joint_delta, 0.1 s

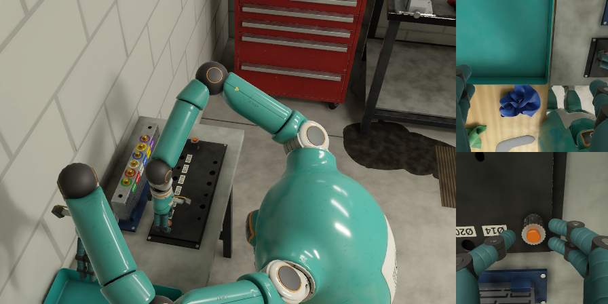R joints 137 41 -112 104 117 -60 -17, 438 -22 47, 0 -1 -100, -6 100 -1, 36, tips 0 -27 146, 12 26 147, -12 26 147. L joints 138 74 -79 84 -62 114 -44, 469 257 335, 0 0 -100, 0 -100 0, 126, tips 0 75 145, 12 -74 147, -12 -74 147. Torso joints 427. Base. Camera 42 757 1305, 17 -65 -74, -97 -24 -1

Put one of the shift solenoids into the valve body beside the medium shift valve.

R488493495501485513509501t500500500i500500500m500500500 B500500500
